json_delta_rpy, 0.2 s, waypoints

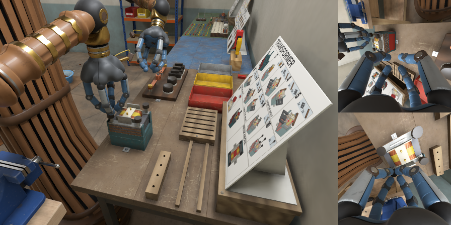R 419 -105 168, 0 0 -100, 41 -91 0, 17, tips 0 -18 178, 18 -3 178, 4 18 179, -18 3 178. L 441 172 205, 6 -70 -71, -75 44 -50, 35, tips 0 28 179, 27 0 179, 0 -28 179, -28 0 178. Base. Camera 788 -573 542, -27 77 -58, 95 32 0

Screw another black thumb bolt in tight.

{"right": {"position": {"x": 28.5, "y": 25.9, "z": 2.5}, "rotation": {"roll": -0.1, "pitch": 0.2, "yaw": 7.5}, "grip": 0.09, "thumb": {"thumb_x": 0.0, "thumb_y": 0.0, "thumb_z": -0.3}, "index": {"index_x": 1.1, "index_y": 1.5, "index_z": 0.0}, "middle": {"middle_x": -2.4, "middle_y": 1.1, "middle_z": 0.0}, "ring": {"ring_x": -0.6, "ring_y": -1.5, "ring_z": 0.0}}, "left": {"position": {"x": 0.5, "y": 0.9, "z": -0.5}, "rotation": {"roll": -0.6, "pitch": -0.1, "yaw": 0.0}, "thumb": {"thumb_x": 0.0, "thumb_y": -0.2, "thumb_z": 0.0}, "index": {"index_x": 0.8, "index_y": 0.3, "index_z": 0.3}, "middle": {"middle_x": 0.3, "middle_y": -0.1, "middle_z": 0.0}, "ring": {"ring_x": 0.3, "ring_y": -0.1, "ring_z": 0.4}}, "base": {"forward": 0.2, "left": 0.1, "turn_left": 0.0}}
